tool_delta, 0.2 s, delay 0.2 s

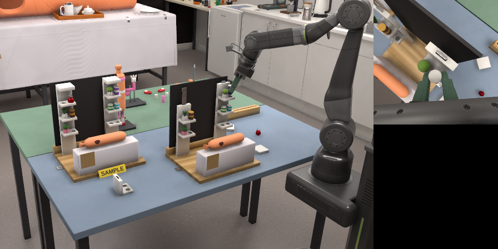R 203 563 1673, -37 92 9, 22 -1 98, 20. Base. Camera 1607, 1 40 92, 100 -3 0

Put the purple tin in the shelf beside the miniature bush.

R499500503500500500496 B500500500
